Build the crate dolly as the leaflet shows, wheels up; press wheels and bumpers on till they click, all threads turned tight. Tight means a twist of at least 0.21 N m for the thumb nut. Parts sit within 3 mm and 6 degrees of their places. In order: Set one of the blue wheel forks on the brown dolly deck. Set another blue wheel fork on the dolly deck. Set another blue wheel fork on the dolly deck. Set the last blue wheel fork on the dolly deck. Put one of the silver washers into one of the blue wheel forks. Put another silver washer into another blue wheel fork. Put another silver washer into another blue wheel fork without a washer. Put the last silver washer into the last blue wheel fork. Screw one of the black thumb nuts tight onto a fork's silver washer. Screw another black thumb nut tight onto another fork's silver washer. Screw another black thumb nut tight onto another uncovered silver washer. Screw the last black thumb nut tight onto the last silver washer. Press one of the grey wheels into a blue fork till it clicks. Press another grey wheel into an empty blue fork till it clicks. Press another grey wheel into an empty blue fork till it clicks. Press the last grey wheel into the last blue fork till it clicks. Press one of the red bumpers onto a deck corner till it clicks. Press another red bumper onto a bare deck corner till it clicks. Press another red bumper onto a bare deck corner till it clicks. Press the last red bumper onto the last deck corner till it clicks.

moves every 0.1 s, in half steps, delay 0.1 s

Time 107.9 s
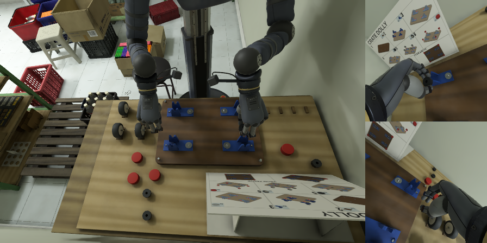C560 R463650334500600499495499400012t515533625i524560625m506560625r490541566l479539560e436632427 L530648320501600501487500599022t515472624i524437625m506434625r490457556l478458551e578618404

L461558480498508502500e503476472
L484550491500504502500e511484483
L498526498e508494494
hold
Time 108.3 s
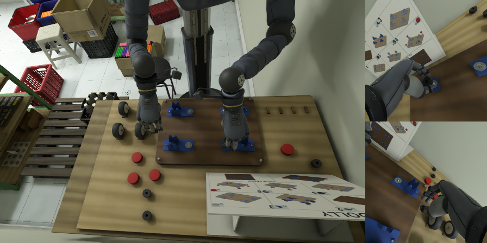C560 R463650333500600500495500400012t515533625i524560625m506560625r490541566l479539560e436632427 L524657317501600501491499600021t515472624i524437626m507434625r490457556l478458551e578615400

Lt500489498i499503499m499507498
L500502500
Lm500507497
hold
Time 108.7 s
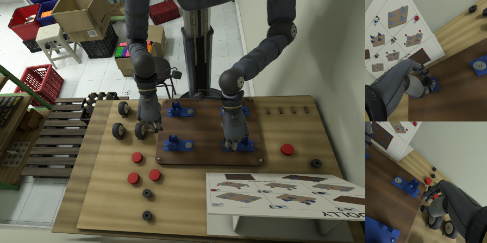C560 R463650334500600499495499400012t515533625i524560625m506560625r490541566l479539560e436632427 L524657317500600500490500600022t515472625i524437626m506434626r490457556l478458551e578615400

hold
L500502500
L500504500
L500508500
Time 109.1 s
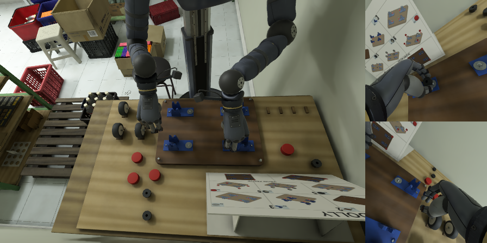C560 R463650334500600499495499400012t515533625i524560625m506560625r490541566l479539560e436632427 L524658316500600500490500600022t515472625i524437626m507434625r490457556l478458551e578615400

L500510500
L500512500
L500510500
L500510502
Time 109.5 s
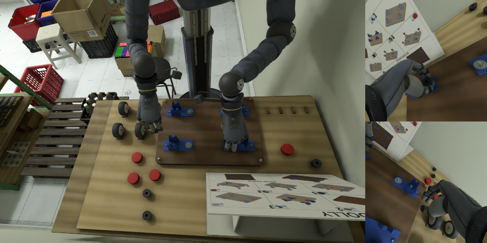C560 R463650333500600499495499400012t515533625i524560625m506560625r490541566l479539560e436632427 L524660316500600500490500600022t515472625i524437626m507434625r490457556l478458551e578615400

L500510502
L502508500
hold
Lt500487496m499508497
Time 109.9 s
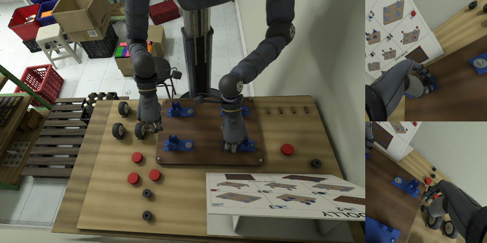C560 R463650334500600499495499400012t515533625i524560625m506560625r490541566l479539560e436632427 L524661316500600500491500600022t515472625i524437625m506435625r490457556l478458551e577615400

Lt500486496i499505499
R500504498 Lt500489497i500504499m500507498
R500526500 L502502498t500496500i500501500m500502500e506496496
R500552500 Lt500501500i500499500m501499500e510490492
R500564500 L502502496t500502500i500497500m500498500
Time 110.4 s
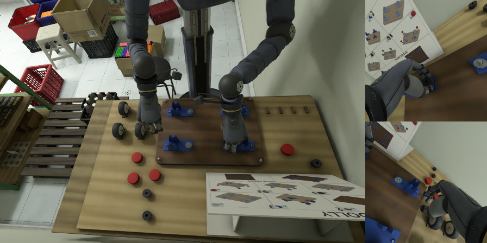C560 R463654334500600500495500400012t515533625i524560625m506560625r490541566l479539560e437632430 L524661316500600500491500600023t515473625i524437626m506435625r490457556l478458551e578614399

R500560498 L504502492500500500500t500503500i500496500m500496500e508490490
R500544500 L504502490t500503500i500495500m500495500e506490490
R502526500 L503500488t500509499i500488500m500489500r500502503l500501504e502492492
R502518500 L503500486t500508499m500492500r500503504l500501503
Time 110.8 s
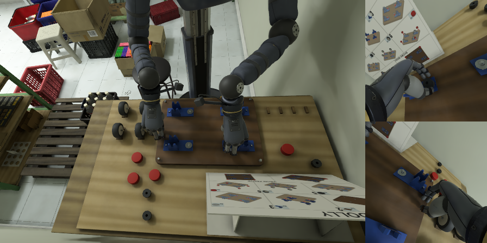C560 R463665333500600499495499400012t515533625i524560625m506560625r490541566l479539560e438633433 L525662315500600500491500600034t515480625i524432626m506429625r490457556l478458551e579613398

R500524500 L505500484r500501505l501502505
L515502481t500503499r500501503l500500503
R498524500t502500500 L523504479t499500499l500499503
Rt502500500 L523504471r500500502l500500502
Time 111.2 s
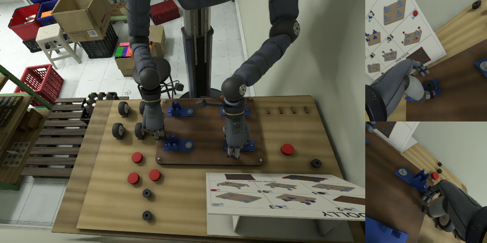C560 R463665334501600499495499400012t514533624i524560625m506560625r490541566l479539560e438633432 L527661312500600500491500600053t516490624i524423626m506423625r490460562l478460556e580611396

L512502463t498494500r500500502
L494500462t499491500r500500502e485476477
L477500467t501490500r500500502l501500501e481468471
Rt503500501 L465500479t505490500r500500502e481470475
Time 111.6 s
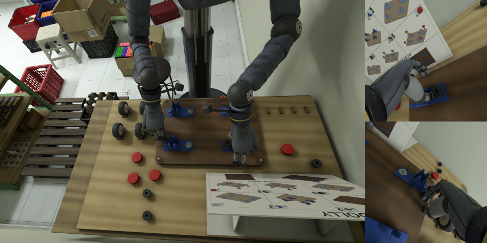C560 R463665334500600499495499400012t514533624i524560625m506560625r490541566l479539560e438633432 L529662306500600500491500600049t508487623i524423626m506423625r490460564l478460558e577607392

L458502496t508492501r500500502l500500501e485478483
L461504514t509498501l500501501e498486490
R498524500t504501500 L473504527t509504502e512496497
Rt504501500 L493506532t506509502e530498503
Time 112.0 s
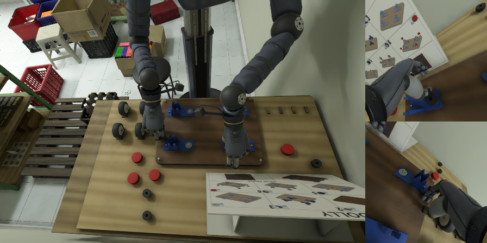C560 R463665333501600499495499400013t514533624i524560625m506560625r490541566l479539560e438633432 L522661307500600500491500600036t517473623i524423626m506423625r490460566l478461559e577603389

L513508531t502511502e542496502
L529508519t498512501e542496504
L536506504t495511501
L536506488t491507500
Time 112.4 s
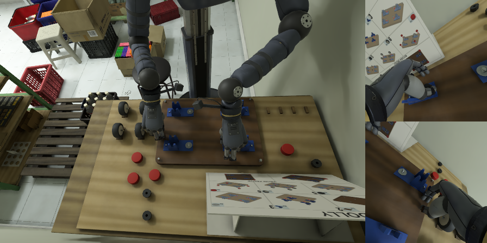C560 R463665334501600499495499400012t515533624i524560625m506561625r490541566l479539560e438633432 L526661312500600500491500600050t524488625i524423626m506423625r490460566l478461559e584602390

L529506473t490500500
L514504463500500500500t490495499
L496502460t493490499
Rt504501501 L479502467t498489499e469480481
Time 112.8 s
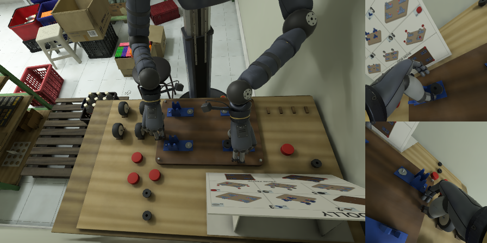C560 R463665334500600499495499400012t514533624i524560625m506561625r490541566l479539560e438632432 L530662307500600500491500600054t509492624i524423626m506423625r490460566l478461559e583601388

L465502479t503489500e469474477
L462500496t507492500e479478483
L463502514t509496501e490486490
L473504527t510502501e506496500
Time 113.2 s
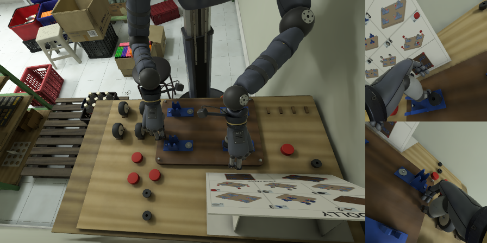C560 R463665333500600499495499400013t514533625i524560625m506561625r490541566l479539560e438632432 L524661306500600499491501600036t510473622i524423626m506423625r490460566l478461559e579596385

L487506535t509508502e518506505
L509510532t505513502
L527510523t500516502
Rt504501500 L538508506t495515502
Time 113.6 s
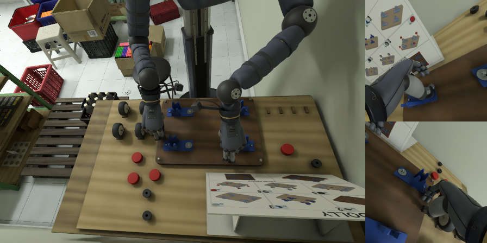C560 R462665334501600499495499400012t516533625i524560625m506561625r490541566l479539560e438632432 L523661311499600499491501600039t524477624i524423626m506423625r490460566l478461559e584597386

Rt503501500 L540508488t491511501
L531506473t490503500
Rt503500500 L514504463t491496500
L496504462t493491500
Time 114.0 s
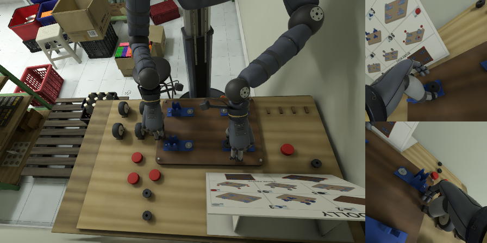C560 R463665334500600499495499400011t515534624i524560625m506561625r490541566l479539560e437632432 L530662309500600500490500600058t514496625i524423626m506423625r490460566l478461559e586597386

L479504467t497489500
L467502479t502488500
L460502496t507489500
L461502514t511493500
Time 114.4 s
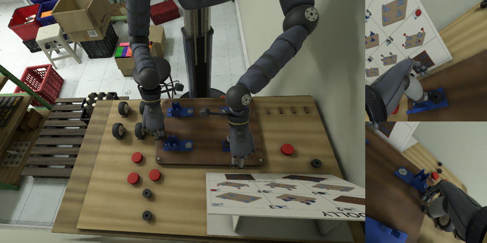C560 R463665334500600499495499400012t514533624i524560625m506560625r490541566l479539560e438632432 L527662305500600500491500600045t505483624i524423626m506423625r490460566l478461559e580596385

Rt505501501 L469506527t512500501e502504502
L487508535t510508501e518506507
L509508534t506513502
Rt504501500 L527508521t500515502
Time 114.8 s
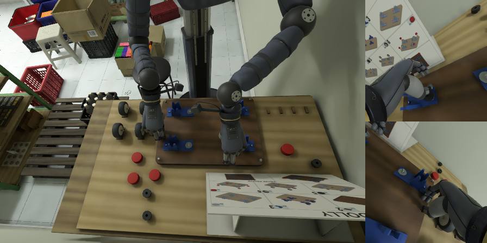C560 R462665333501600499495499400012t516533625i524560625m506560625r490541566l479539560e438632432 L522661311499600499491501600037t522474623i524423626m506423625r490460566l478461559e583597386

L538508506t496514502
L540508488t492510501
L531508473t491504500
L514506461t490497500
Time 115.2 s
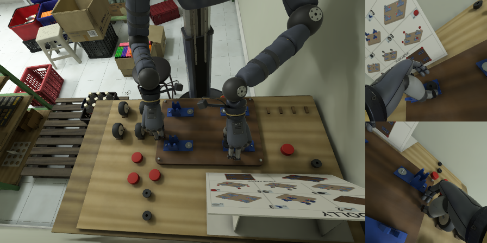C560 R462665334500600499495499400011t516534624i524560625m506560625r490541566l479539560e437632432 L528662311499600500491500600056t521494625i524423626m506423625r490460566l478461559e587597387

L498504460t493491500
L479502467t497488500
L465502479t502487500
L460502496t506488500
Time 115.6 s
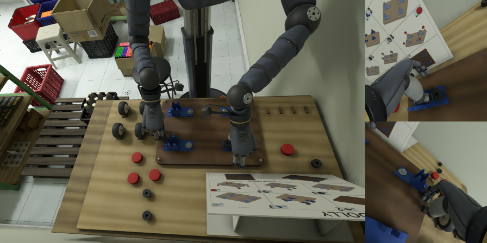C560 R463665334500600499495499400012t514533624i524560625m506560625r490541566l479539560e437632432 L527662305500600500491500600048t505486623i524423626m506423625r490460566l478461559e581596385

L461502514t510493500
L473506527t511500501
L487508535t510507502
L509510532t506513502
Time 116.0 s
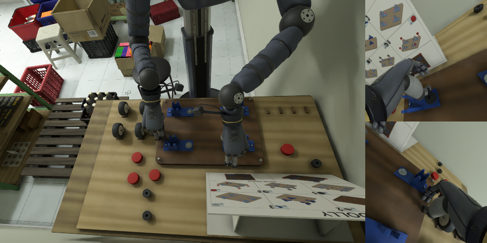C560 R463665333500600499495499400013t515533624i524560625m506560625r490541566l479539560e438632432 L522662308500600499491501600032t516469622i524423626m506423625r490460566l478461559e581597386

L523508525t501517502
L523508513t496516502
Lt492512501
Lt491506500
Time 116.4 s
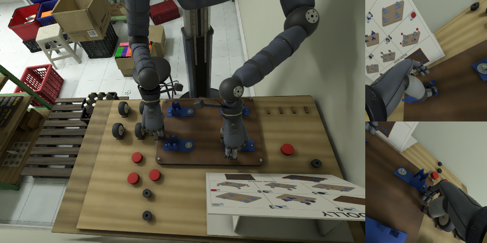C560 R462665334500600499495499400012t516533624i524560625m506560625r490541566l479539560e437632432 L525662313499600499491501600049t522487625i524423626m506423625r490460566l478461559e585599387

Lt493501500
Lt497496500
Lt500494500
L500504494
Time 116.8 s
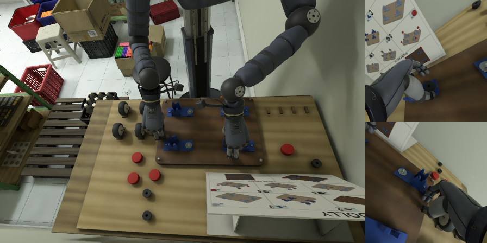C560 R463665334500600499495499400012t515533624i524560625m506560625r490541566l479539560e437632432 L525662313500600500491500600050t515488625i524423626m506423625r490460566l478461559e585599387

L500506492t501495500
Lt501494500
hold
Rt504500501 L500504492t501493499
Lt501492499
L502504490t501491499
L513506487
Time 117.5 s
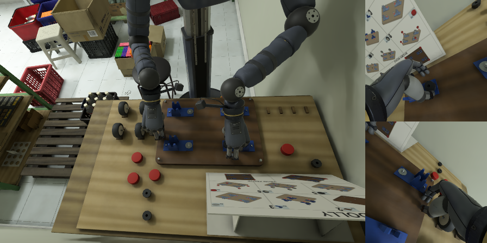C560 R463665334500600499495499400011t515534625i524560625m506560625r490541566l479539560e437632432 L526663313500600500491500600050t515488624i524423626m506423625r490460566l478461559e585599387

L525506481t501490499
Rt503499500 L525506469t500488499
L516506459t500487499
L504506456t502484499
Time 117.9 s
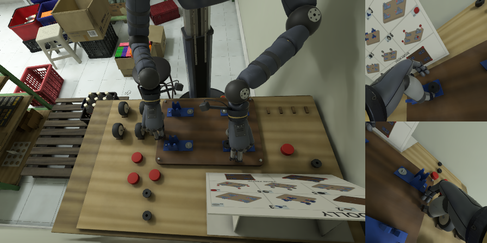C560 R462665334500600499495499400011t515535624i524560625m506560625r490541566l479539560e438632432 L529663309500600500491500600053t511490624i524423626m506423625r490460565l478461559e585598387

Rt503498501 L486506461t505483499
L469504475t505491499
L466504491t503501500
L468502507t500507501
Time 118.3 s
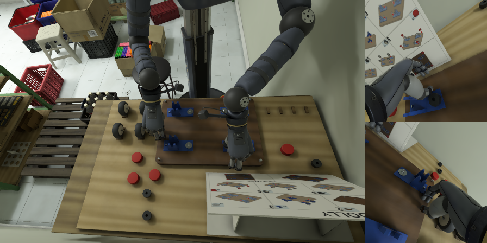C560 R463665333501600499495499400012t515533624i524560625m506560625r490541566l479539560e438632432 L524663305500600500491500600038t516476623i524423626m506423625r490460566l478461559e578597385

L477502517t499508501
L491504524t499509501
L505506528t498509501
L519506525t496510501e536504506
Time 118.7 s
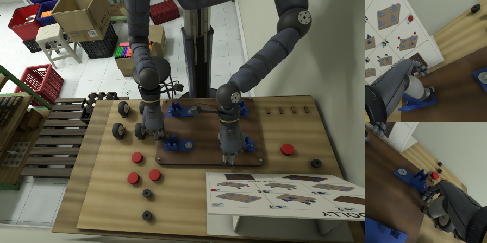C560 R462665333501600499495499400013t515533624i524560625m506560625r490541566l479539560e438632432 L522663310499600499491501600043t519481624i524423626m506423625r490460566l478461559e580599386

L531508517t494511501
Rt503500500 L536504500t493506500
L539504486t491502500
L527502471t494497499
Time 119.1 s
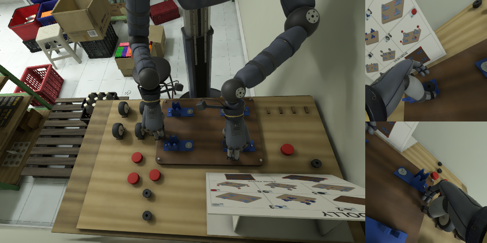C560 R463665334500600499495499400012t515533624i524560625m506560625r490541566l479539560e438632432 L528663311499600499491501600055t512492625i524423626m506423625r490460565l478461559e586599388

Rt503500501 L514504463t497494499
L502506462t500490500
L487504467t503490500
L471502477t506491500
